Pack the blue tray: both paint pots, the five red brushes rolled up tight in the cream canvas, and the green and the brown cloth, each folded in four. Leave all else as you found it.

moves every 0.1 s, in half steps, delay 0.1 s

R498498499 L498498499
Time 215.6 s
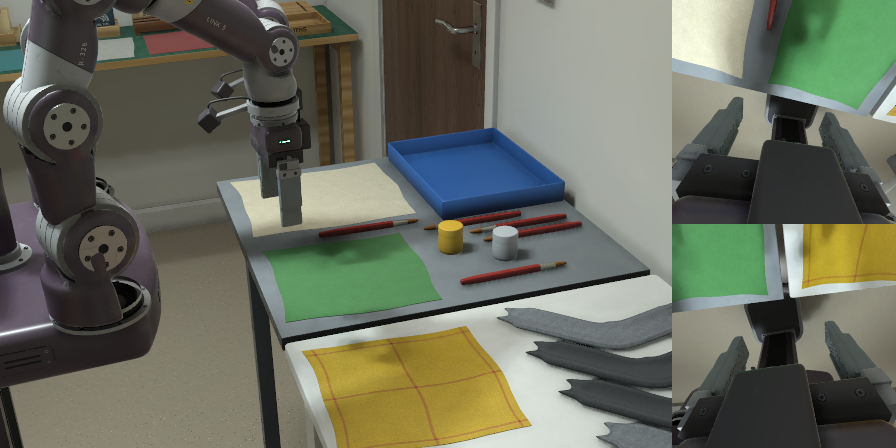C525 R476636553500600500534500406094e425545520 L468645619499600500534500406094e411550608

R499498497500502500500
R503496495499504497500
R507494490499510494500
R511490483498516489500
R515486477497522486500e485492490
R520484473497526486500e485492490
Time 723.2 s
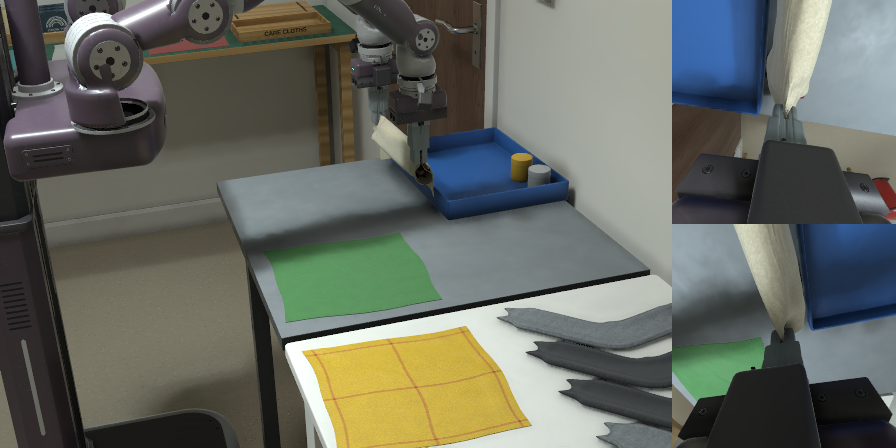C525 R530661654502600500596499528003e475562632 L512661712502600500404501473004e455562703

hold
hold
hold
hold
hold
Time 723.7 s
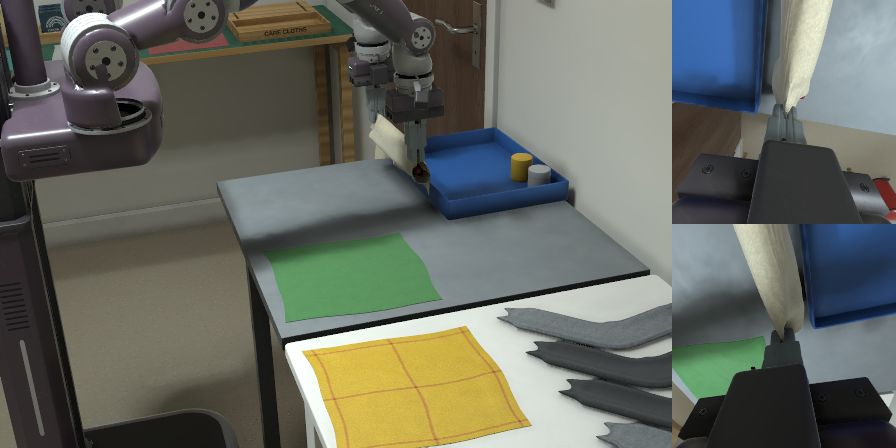C525 R529661654502600500596498528003e475563632 L512661712502600500404501473004e455562703

hold
hold
hold
hold
hold
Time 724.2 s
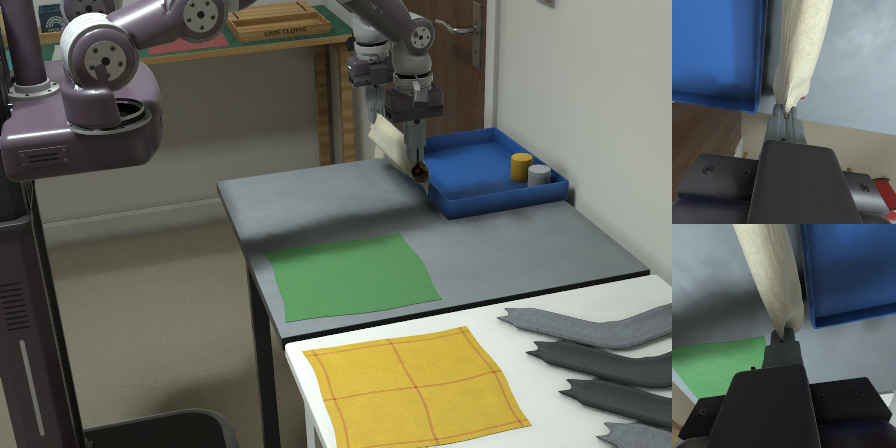C525 R529660654502600500596498528003e475563632 L512661712502600500404502473004e455562703

hold
hold
hold
R494500498 L496500499
R488504500 L490504501
R480508501 L480508501
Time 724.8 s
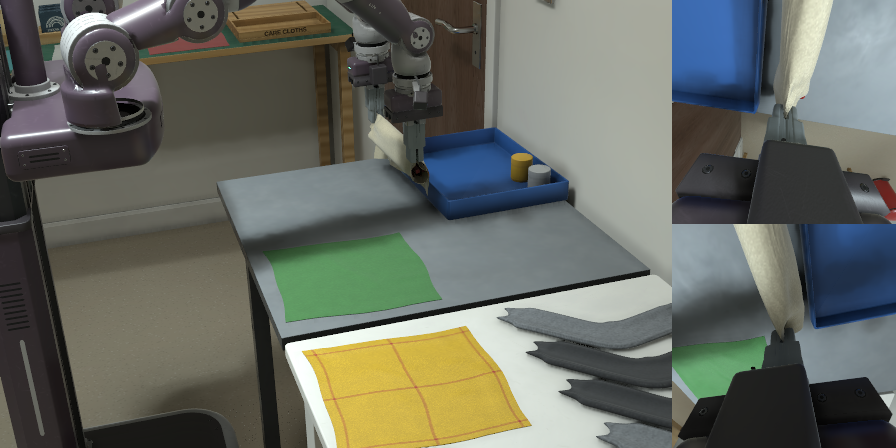C525 R528661654502600500596498528003e474562632 L511661712502600500404502473004e454562703

R471510500499500502500 L475510502499500502500
R465514499 L470512502501500503500
R462516499501502503500 L466516501
R461518498 L464518500
R461520498 L464518500499500502500
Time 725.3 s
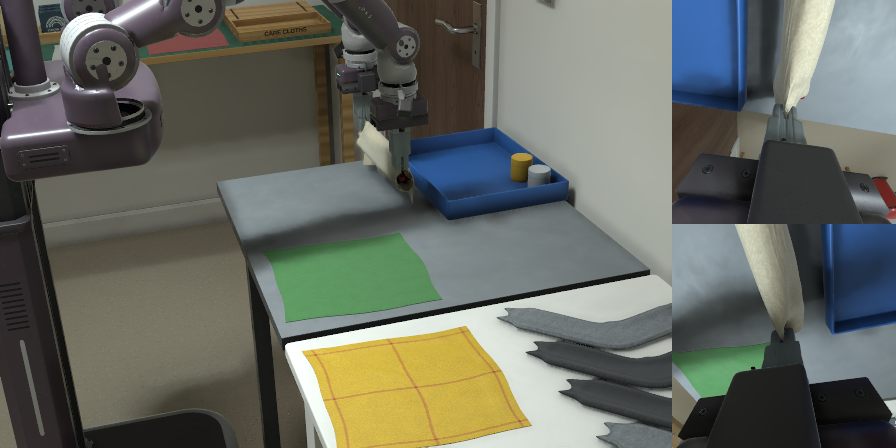C525 R520665654500600500596500527003e473559634 L503665712501600500404501473004e453559704

R461520498 L462518499
R462520497 L461520498
R463520495 L462520497
R464518493 L463520495
R462520492 L463520495
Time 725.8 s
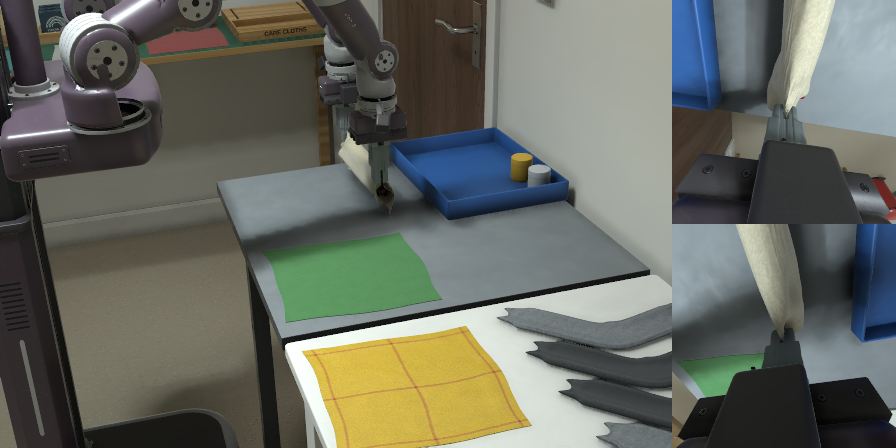C525 R511671653500600500596500527003e471558635 L494671712500600500404500473004e452558704

R462518492 L461520494
R466516494 L464516493
R468514494 L470512495
R477510495 L479508496
R486506496 L485506497
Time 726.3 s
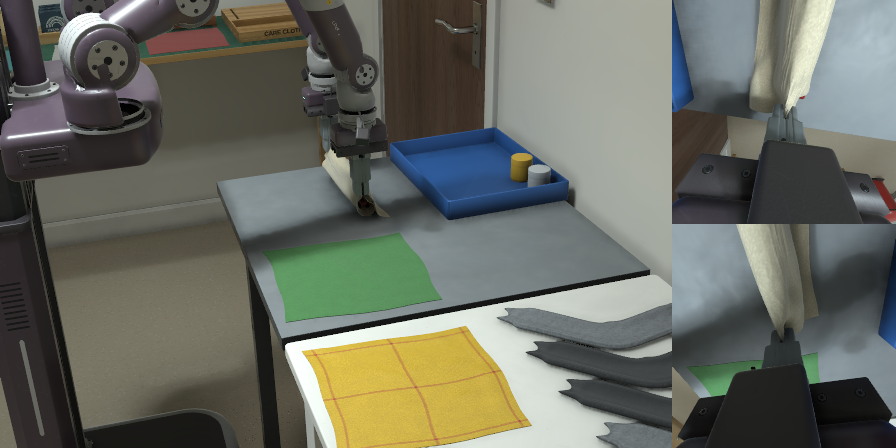C525 R503675652500600500596500527003e470557636 L486675710500600500404500473004e452557704

hold
R497498498
hold
hold
hold
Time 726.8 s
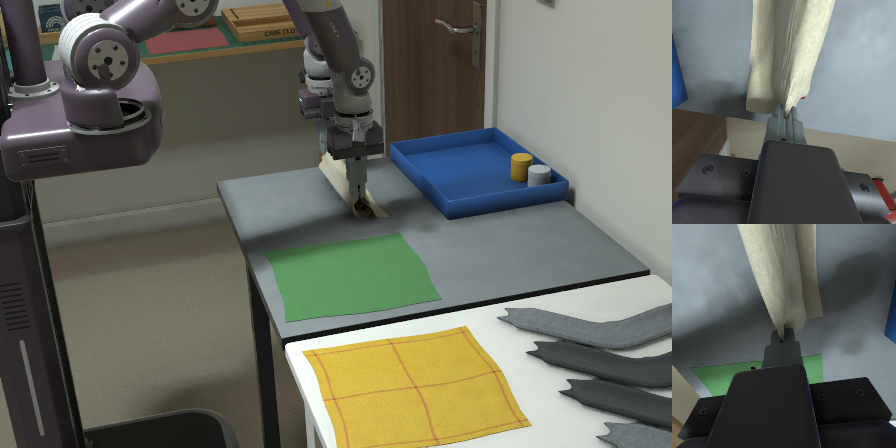C525 R502676651500600500596500527003e470557636 L486676710500600500404500473004e452557704

R498500499 L496500499
R497502498 L496502499
R494506498 L494506498
R492510497 L491510499
R491514496 L489514498503500499500
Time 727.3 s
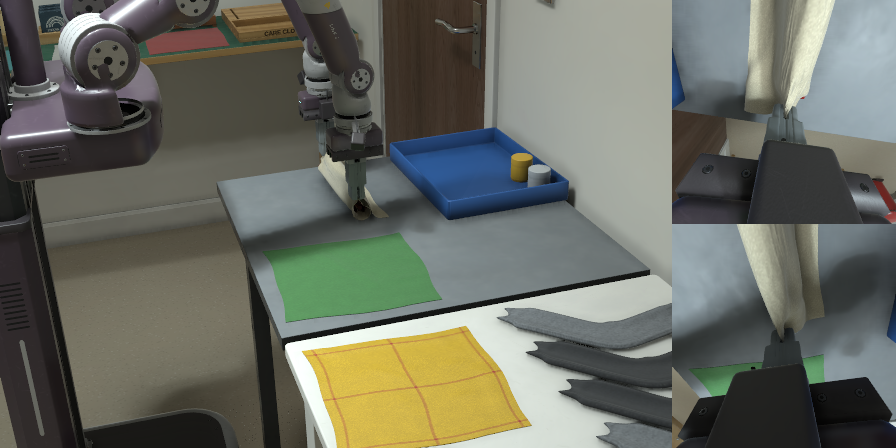C525 R501677651500600500596500527003e471558637 L485677710500600500404500473004e452558704

R489514495 L488514497
R489514495 L489512498
R489512495 L489512498
R491508496 L491508499
R494504498500500500511 L494504498500500500510
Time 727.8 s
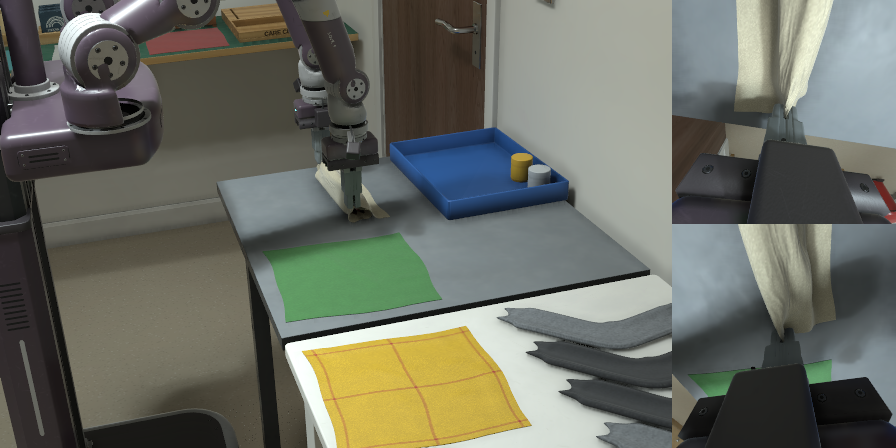C525 R499681651500600500596500527003e471560637 L482681709500600501404500473004e453560704

R497502498 L497500501
hold
hold
R500498500500500500510 L498498499500500500510
hold
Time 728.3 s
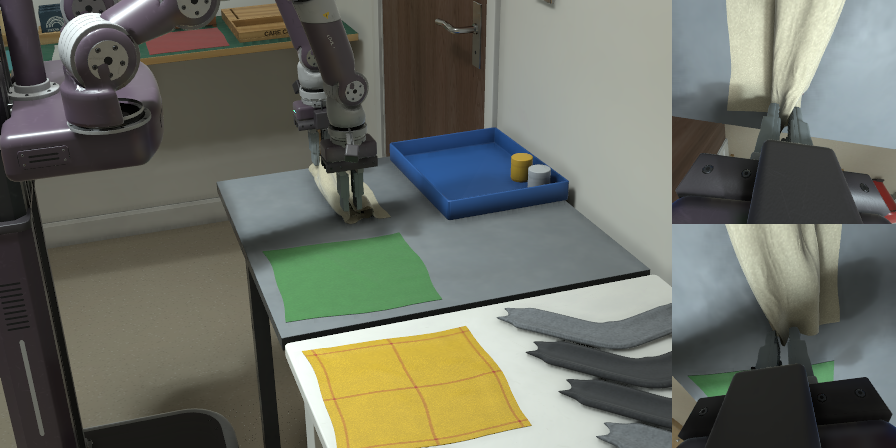C525 R499682650500600500596500527024e471561637 L482681709500600501404500473024e453560704

hold
hold
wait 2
R498492499 L498494499
R497486501500498500503 L498486499498500499503
R499478502 L500476500
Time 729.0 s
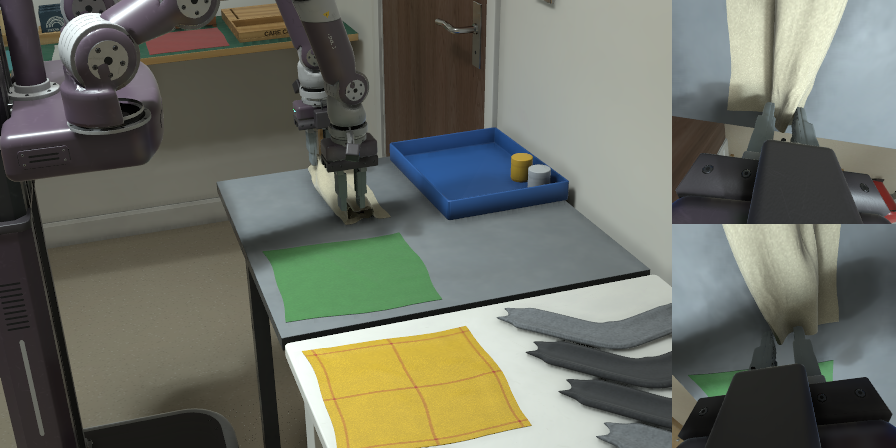C525 R499680650500600500596500527027e471560637 L482680709500600500404500473027e452559704

R501472503 L504472498
R510474514 L515476491
R519484526 L529484485498502499503
R523492534502500501500 L537494484
R526496536502500501504 L543498482498500499500
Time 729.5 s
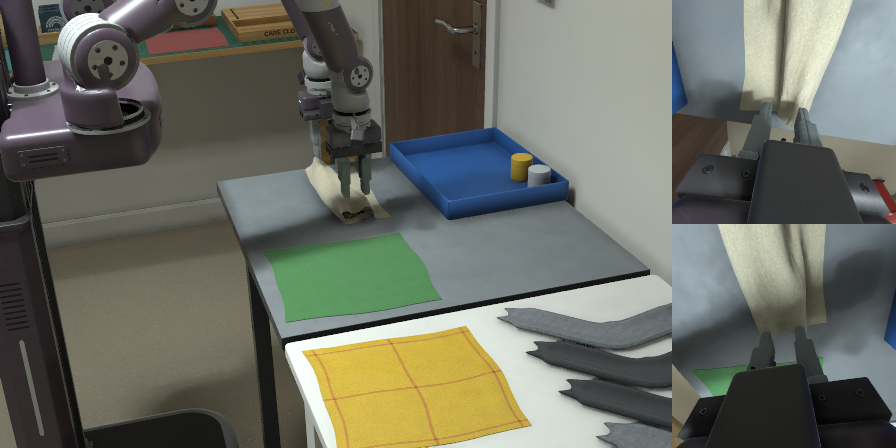C525 R502676655500600500596500528027e470558638 L488676707501600499404500474030e452558702

R525502538504500501500 L542504480497500501500
R524508537 L539508480497500498500
R519514534 L534512481497500498500
R516514530503500499500 L530514484498500499503
R511510519 L520510487498500499500
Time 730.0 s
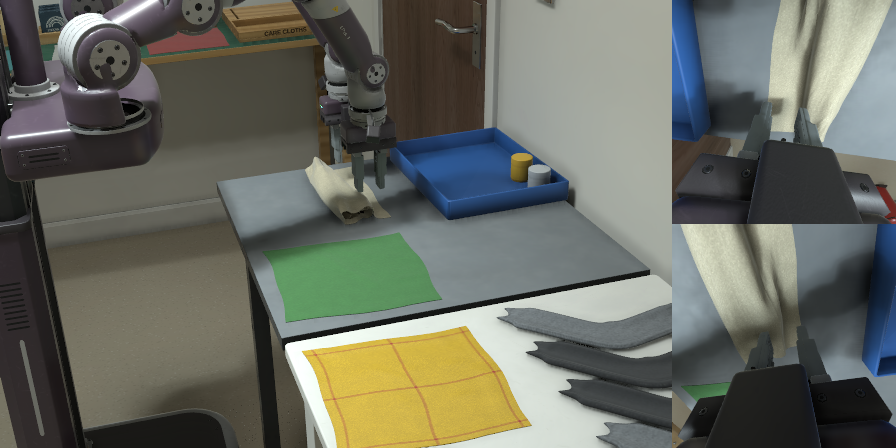C525 R509678664499600502596500528031e471566642 L498679703501600497404500473033e455565700

R507506512 L513506492
hold
R499498502
hold
hold
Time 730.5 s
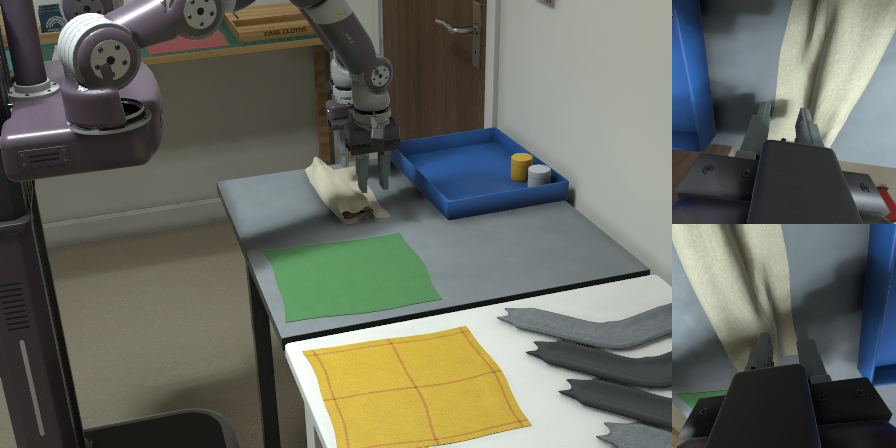C525 R510679666499600503596500528031e471568642 L500680702501600497404500473033e456567699

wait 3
R498502499 L498500499500500500497
R498506499500500500492 L498504499500500500490
R498512499501500503500 L498512499499500502500
R498518499501500503493 L497518501499500502493
R498522499501502503500 L499520502501500503500
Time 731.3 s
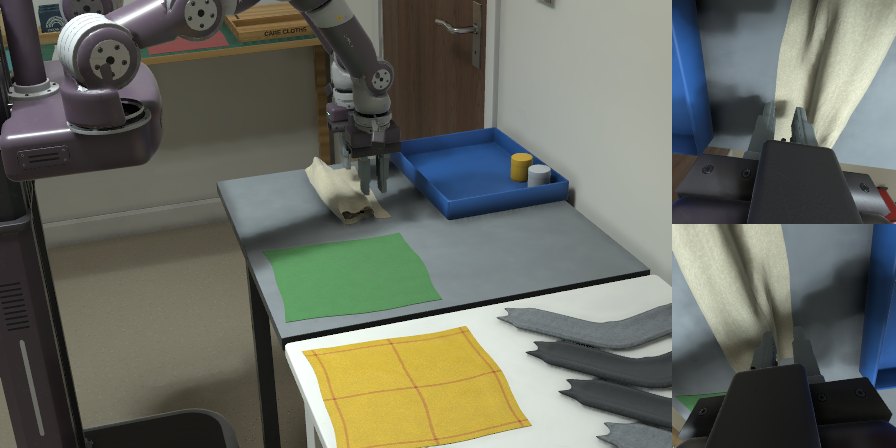C525 R510682666498600503596501528016e472570642 L500682702500600496404499473016e457569699

R498524499 L497522501
R497524498 L498522499499500502500
R498520499500500500500 L498520499
R498514499 L498514499
R498508499 L498508499
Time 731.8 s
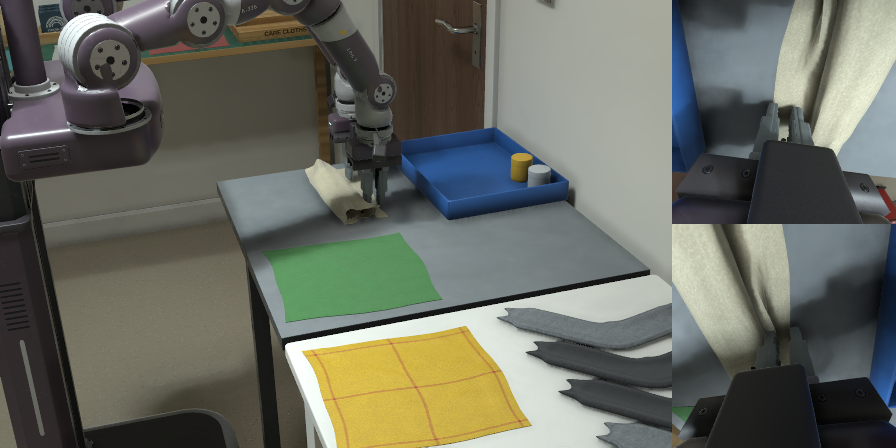C525 R510688666497600503596502527016e473576643 L500688702499600496404497473016e458575700

hold
hold
hold
hold
R498500499 L497500501
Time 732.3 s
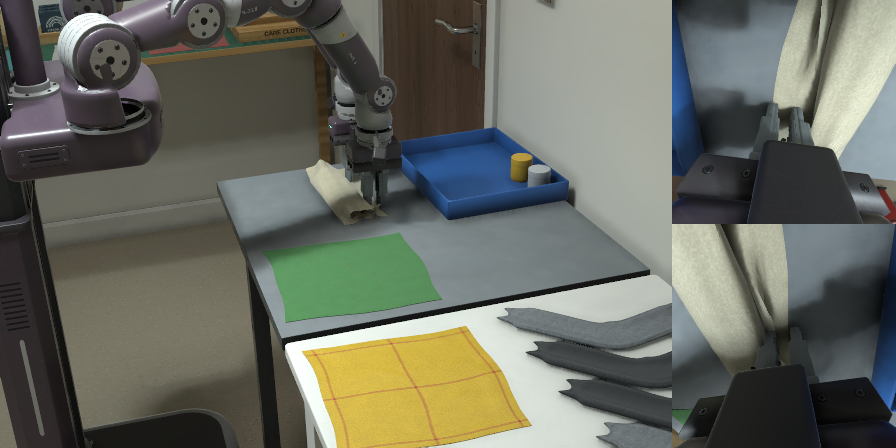C525 R510688666497600503596502527016e473576643 L500688702499600496404498473016e458575700

R498502499 L497502501
R498504499 L498504499
hold
R498504499 L498504499
R500504500500500500504 L500502500500500500504
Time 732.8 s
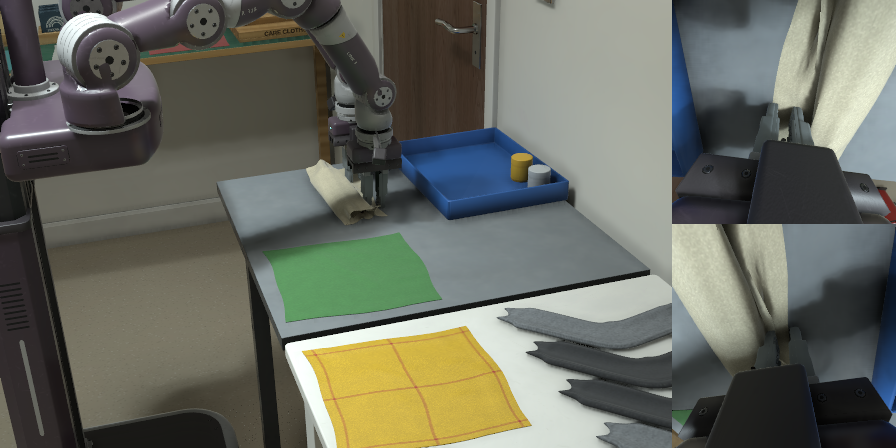C525 R510689666497600503596502527016e473577643 L500689702499600496404498473016e458576700

R502502501
R502502501500500500504 L503502499500500500506
R502502501 L504502501
R502502501500500500504 L504502501500500500504
R504502501 L502502501
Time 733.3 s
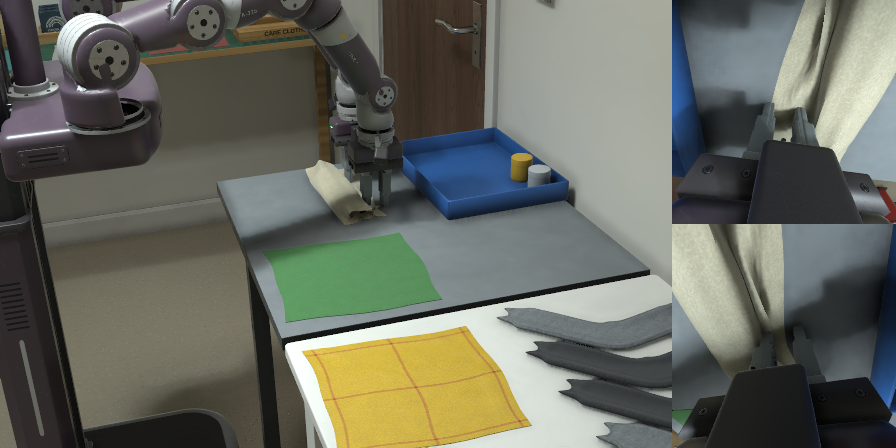C525 R510689666497600503596502527028e473577643 L501689702499600496404498473028e458576700

R504502501500500500503 L502502501500500500504
R504502501 L502502501
L502502501
hold
hold
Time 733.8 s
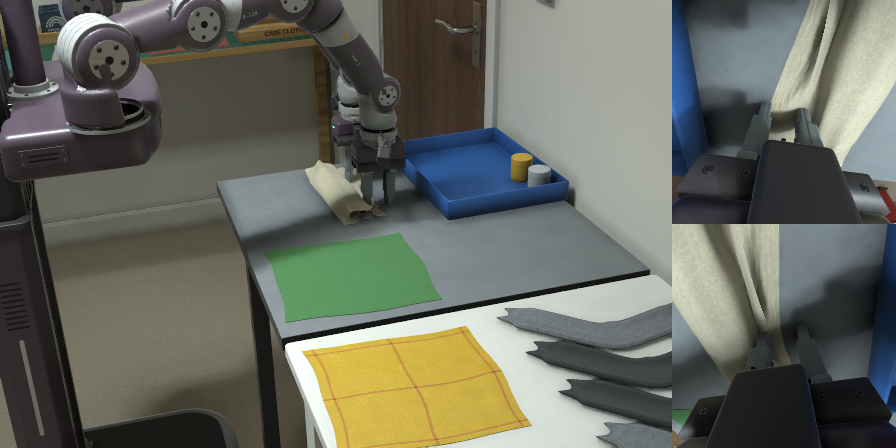C525 R511689666496600503596503527031e474578643 L501689702499600496404498473031e458577700

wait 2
R500502500
L498504499
hold
L498502499
R498504499 L498502499499500502500
hold
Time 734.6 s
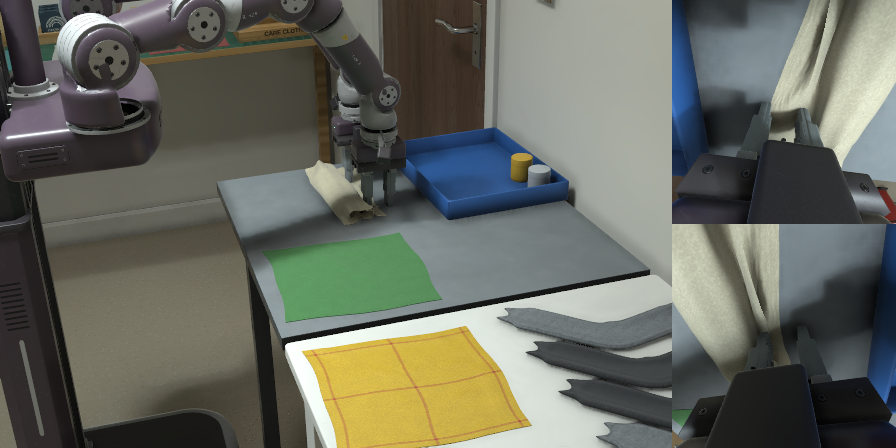C525 R512689667497600503596503527032e474578643 L501689702499600496404498473031e458577700

hold
R498502499
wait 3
R498504499
hold
R498502499
hold
hold
R498504499
hold
hold
R498502499
hold
hold
R498504499
hold
hold
R498502499
L498504499
hold
R498504499 L498502499
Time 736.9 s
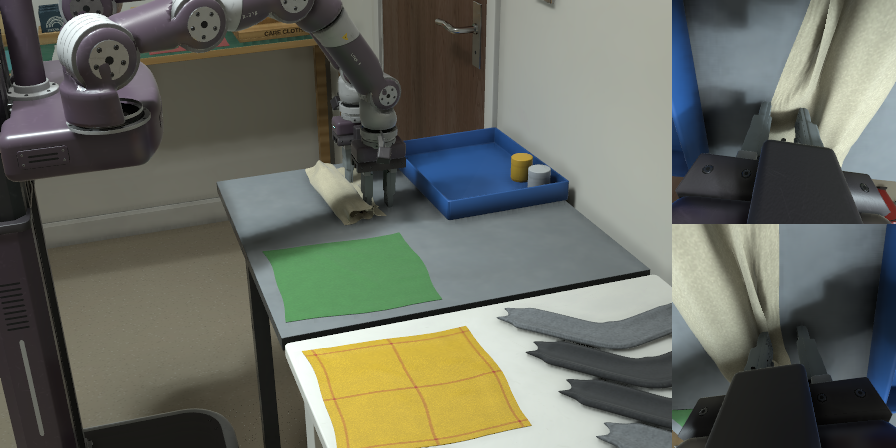C525 R512689667497600503596503527031e474578643 L502689702499600496404498473031e458577700

hold
hold
R498502499
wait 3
R498504499
hold
hold
R498502499
L498504499
hold
L498502499
R498504499
hold
hold
R498502499
hold
hold
R498504499
R498504499501500498495 L500504500500500500496
R496502499 L503502499
R494504498500500500495 L503502499500500500495
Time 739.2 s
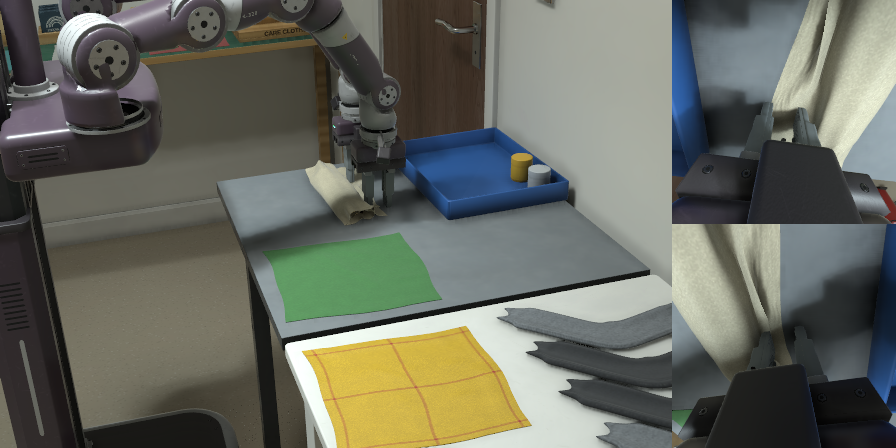C525 R511689667497600503596502527026e474578643 L502689702499600497404498473027e458577700

R492504497 L504502501
R492502497500500500496 L503504502497500501496
R492502497 L503504502
R494504498500500500495 L502502501500500500496
R492504497 L503502499
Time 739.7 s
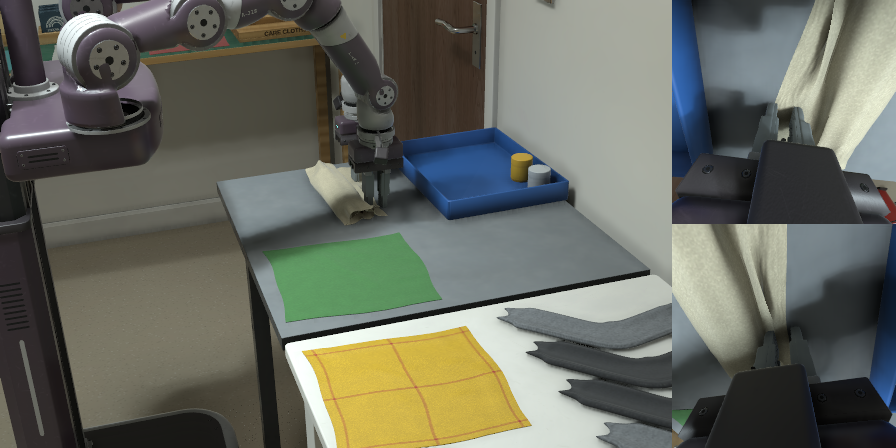C525 R510689666497600502596502527012e473577643 L503689703499600496404498473013e459578700

R492502497500500500497 L503504499500500500497
R491502496 L504504501
R492502497502500501497 L503502499500500500497
R492504497 L503502499
R494504498500500500495 L503504499499500502495
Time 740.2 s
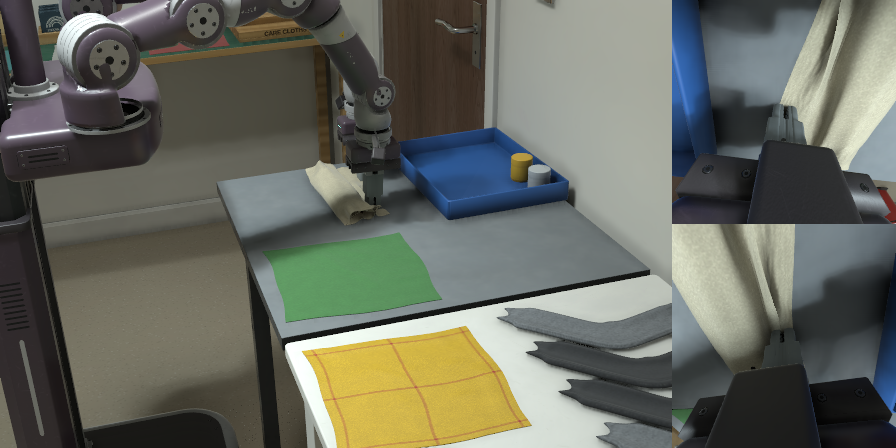C525 R509689666497600503596502527003e473576643 L504689703499600497404498473004e459579700

R491502499 L504502501
R492502497
hold
L498504499
R496504499
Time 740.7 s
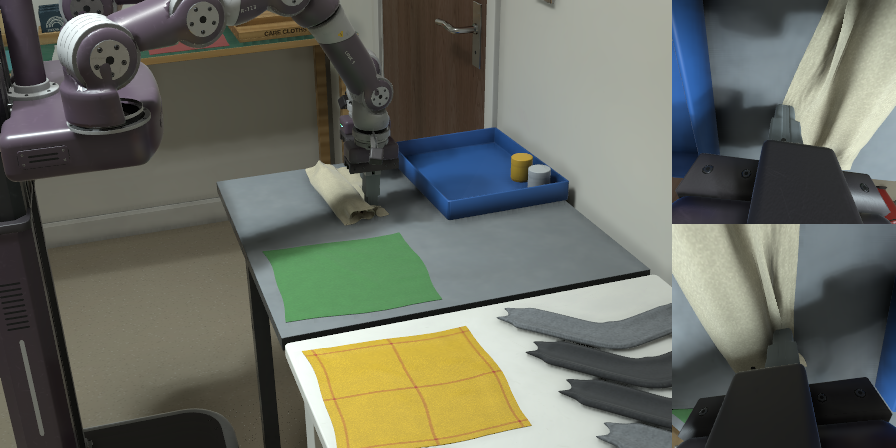C525 R508689666497600503596502527000e473575643 L505689703498600496404497473000e459580700

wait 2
L498498499
L496498499499500497510
L494496498499500497509
L489492498499500497523
L486492496
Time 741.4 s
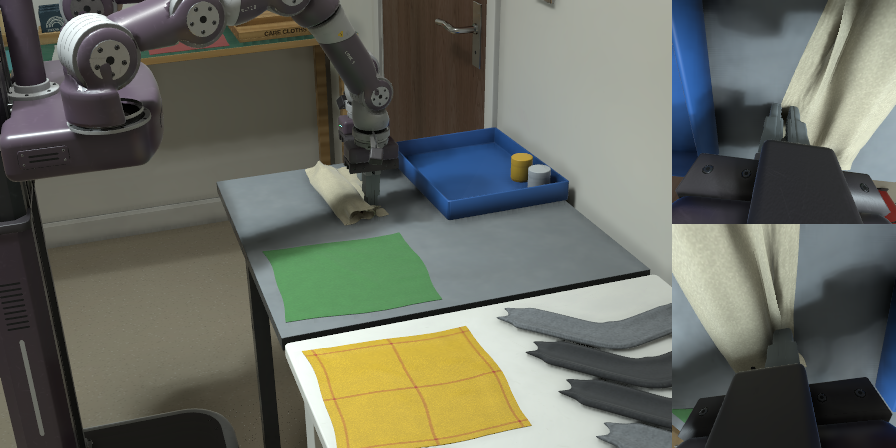C525 R508689666497600502596502527000e473575643 L505688703500600496404498473008e459578700

L482496495502500497524
L484498495
L486500496
L492502497
L496504499
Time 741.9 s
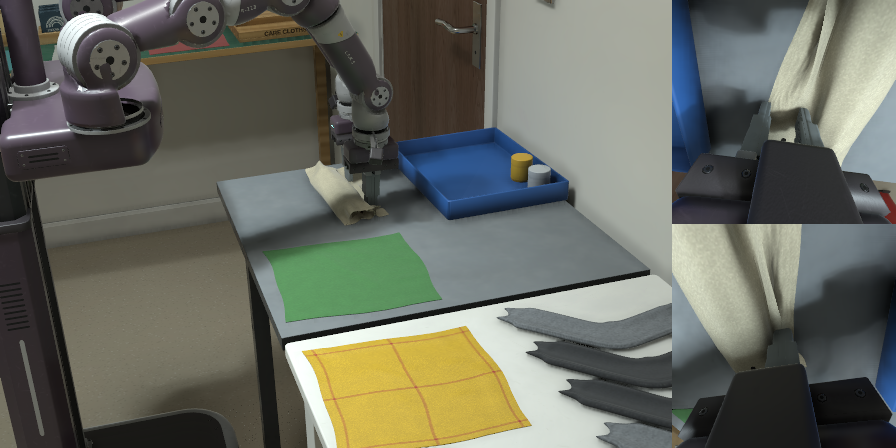C525 R508689666497600502596502527000e473575643 L501688702501600497404500473032e458575699

hold
hold
L498498499
hold
hold
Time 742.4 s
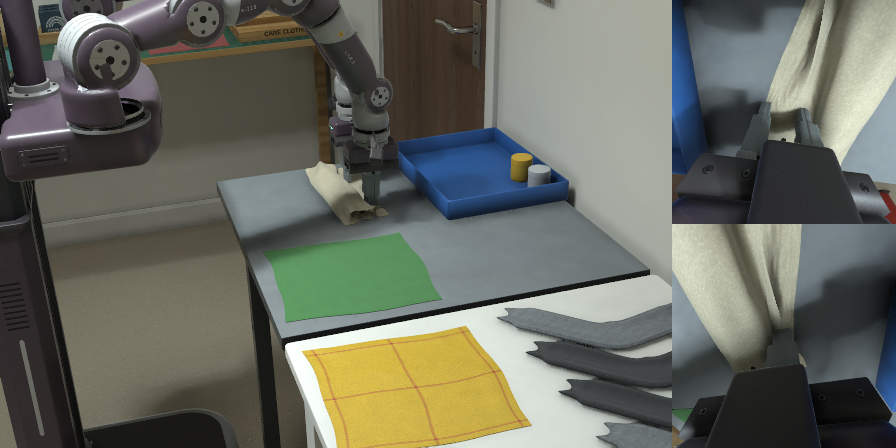C525 R508689666497600502596502527000e473575643 L501688702501600497404500473032e458575699

L498502499
L498504499
L498504499
L498506499
hold
L498504499
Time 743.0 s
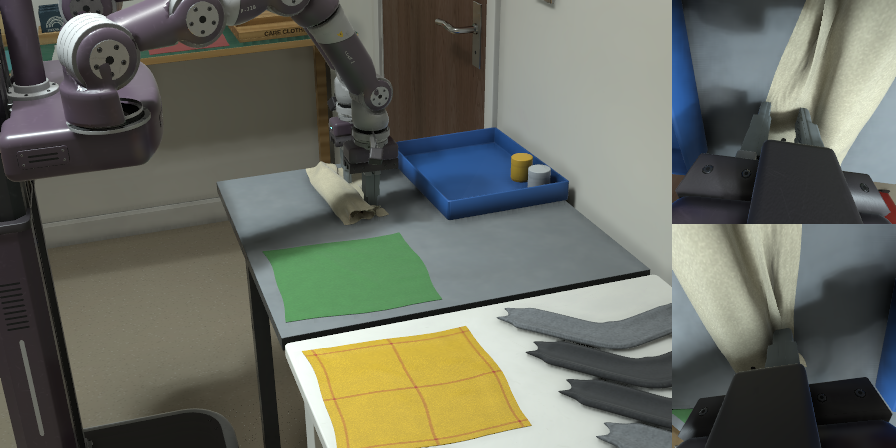C525 R508689666497600502596502527000e473576643 L501689702501600497404500473032e458576699

hold
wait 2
L497504501499500497496
L496504499
L494504498498500499495
L492504497
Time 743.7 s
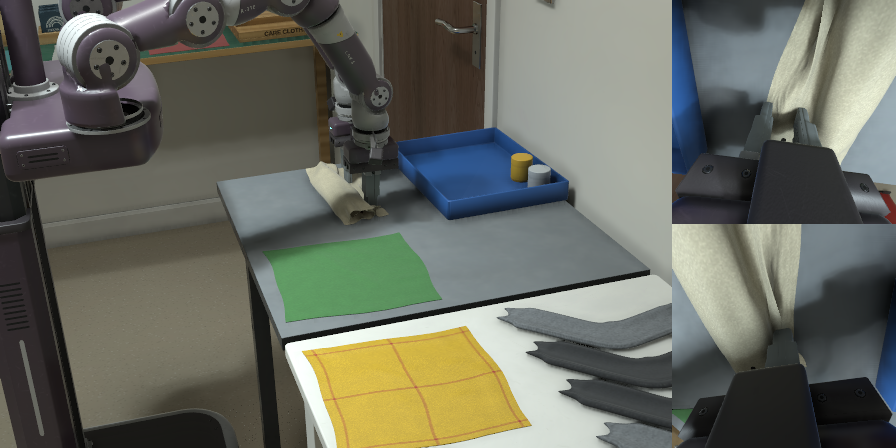C525 R508689666497600503596502527000e473576643 L500689702502600497404501473023e458575700

L492504497500500500496
L491504499
L491504499500500500495
L489504498
L492504497500500500496
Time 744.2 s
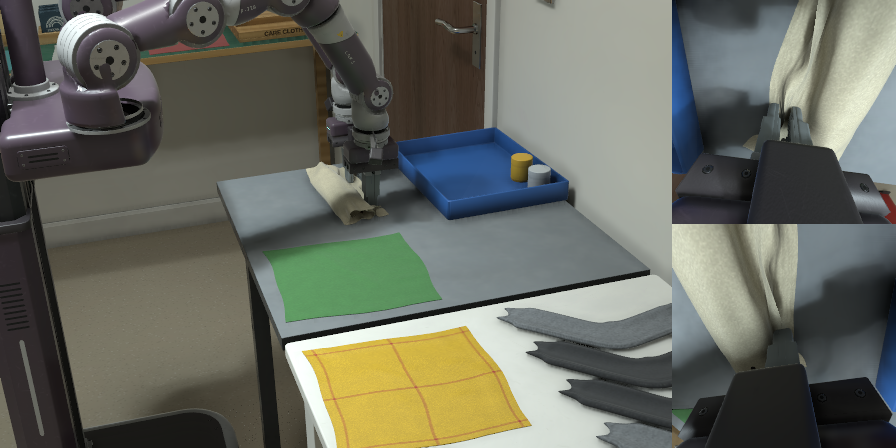C525 R508689666497600502596502527000e473575643 L499689702502600497404501473014e458574699

L491504496
L492504497500500500497
L489506498
L489504498500500500495
L489504498
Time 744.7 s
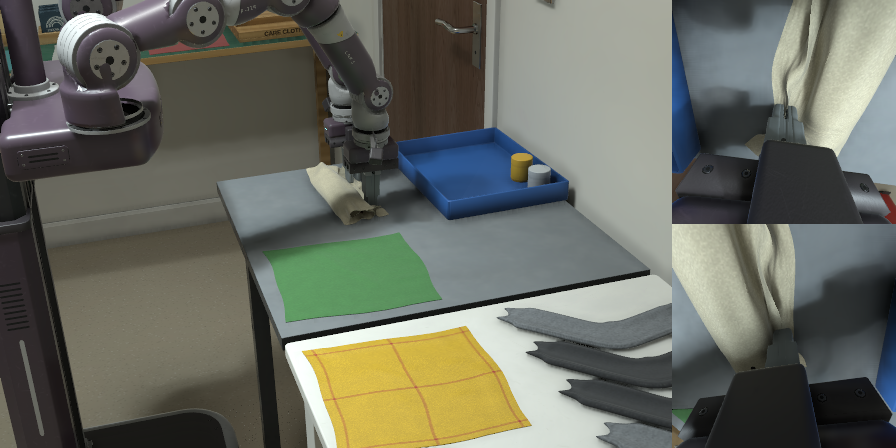C525 R508689666497600502596502527000e473575643 L498689701502600497404501473002e458573699

L492506497
L492506497
L492504497499500502500
hold
hold
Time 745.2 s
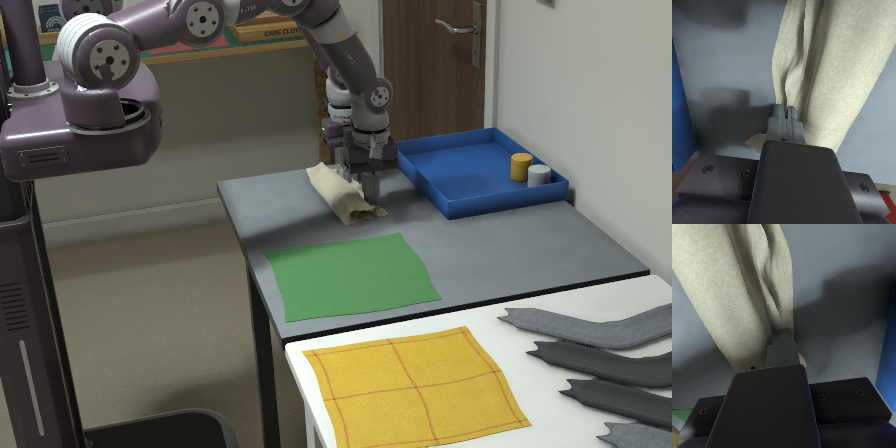C525 R508689666497600502596502527000e473575643 L497689701502600497404501473002e457573699

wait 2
R498498499
R498494499500500500510
R498486499501500498506
R501478498501500498527
R505476496501500498500
R510478495502500497536
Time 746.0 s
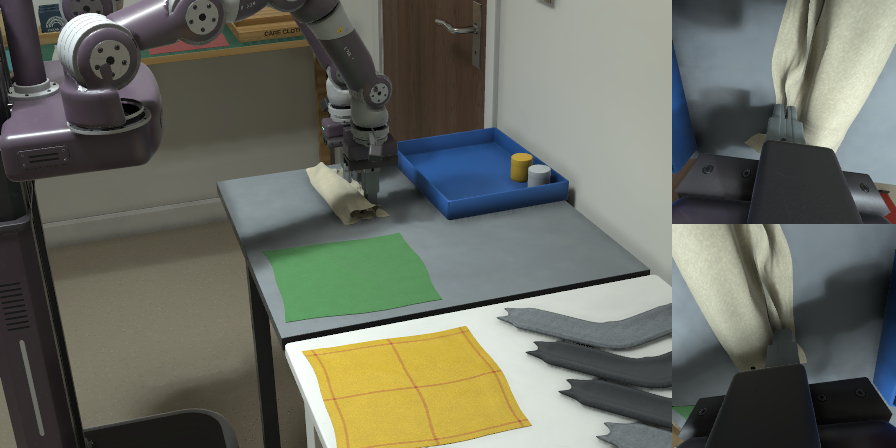C525 R508686665498600503596502527000e472572643 L497689701502600497404501473002e457573699

R509486494
R505490496
hold
R500496500
hold
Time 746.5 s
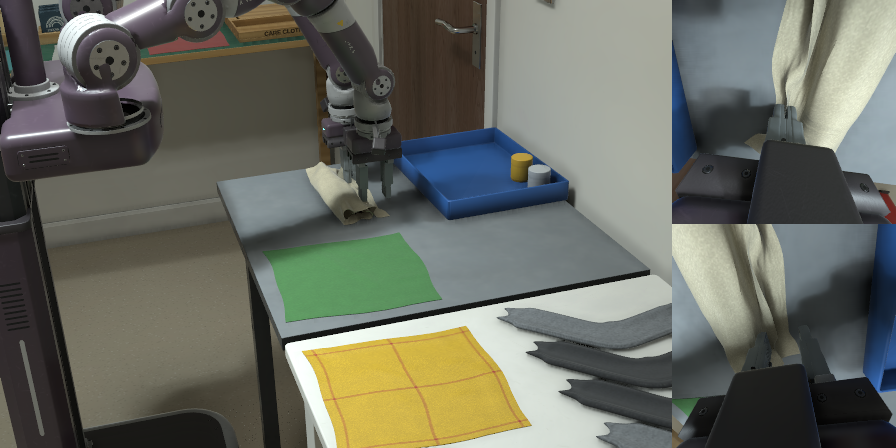C525 R510683664499600504596500527036e473570642 L497689701502600497404501473002e457573699

hold
hold
hold
R498500499
hold
R500500500
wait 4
R498500499
R498502499
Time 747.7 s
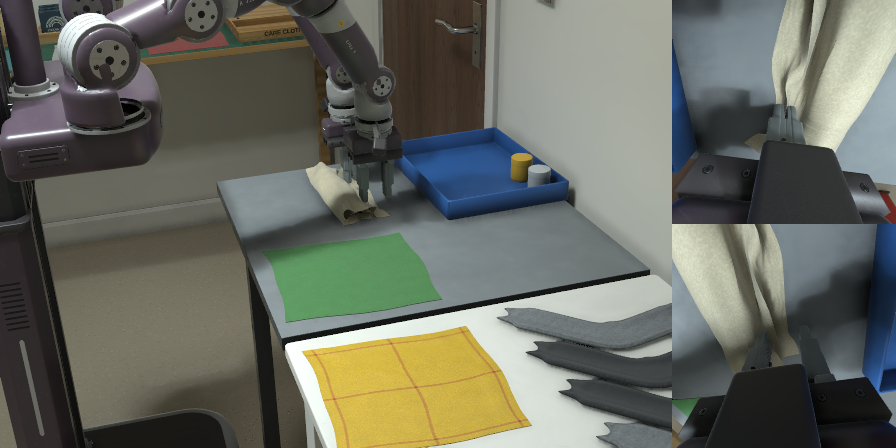C525 R510683664499600504596500527036e473571642 L497689701502600497404501473002e457573699

R498504499
R497506501
R497508501
R497508501
R498506499
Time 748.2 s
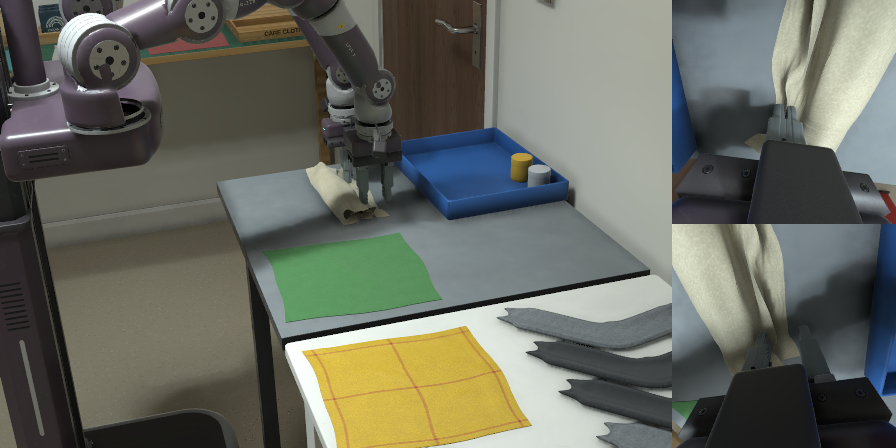C525 R510685665499600504596500527036e473572642 L497689701502600497404501473002e457573699

R498504499498500499500
R500504500
hold
hold
hold
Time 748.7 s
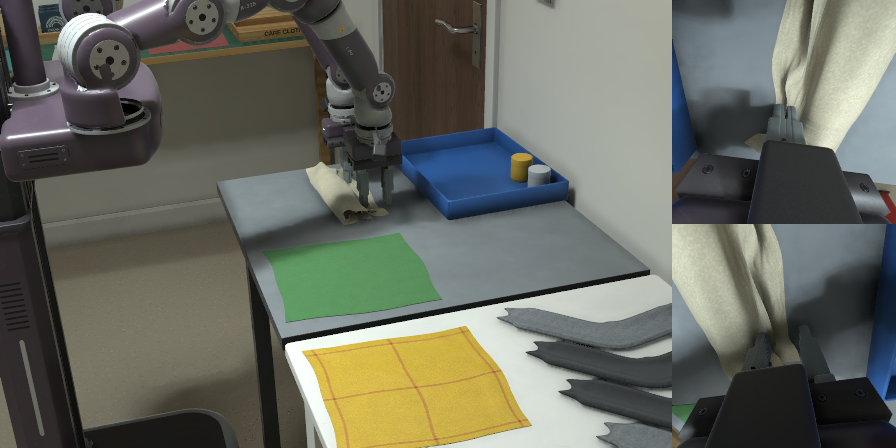C525 R510686665499600503596500527036e473574642 L497689701502600497404501473002e457573699

hold
R498494499
R497490498501500498496
R498486496
R499482494502500501488
R502480489
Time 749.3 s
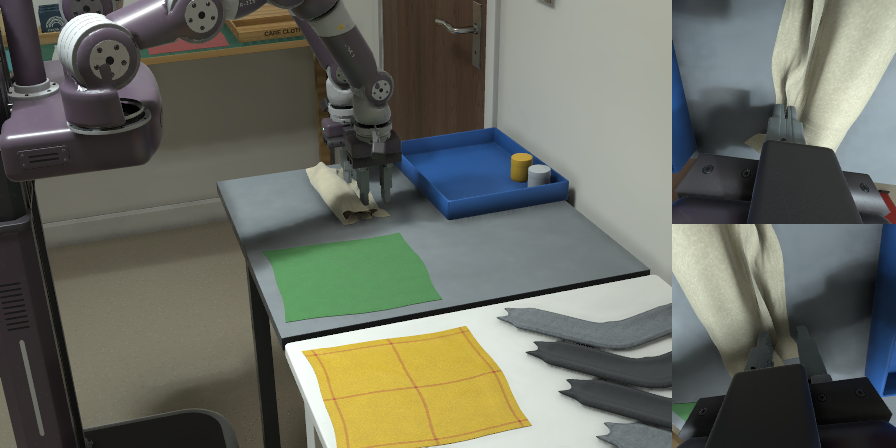C525 R510685664500600504596499527023e473571641 L497689701502600497404501473002e457573699

R504484486500500500486
R508494481499500502500
R510502478499500502492
R509508479499500502500
R503514485
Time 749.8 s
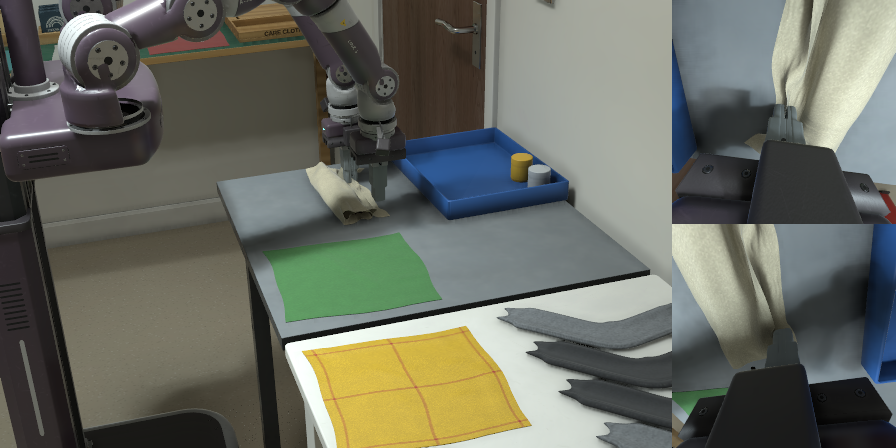C525 R512683660498600504596501527000e474571638 L497689701502600497404501473002e457573699

R500518493
R499518497
R498514499
R498510499
hold
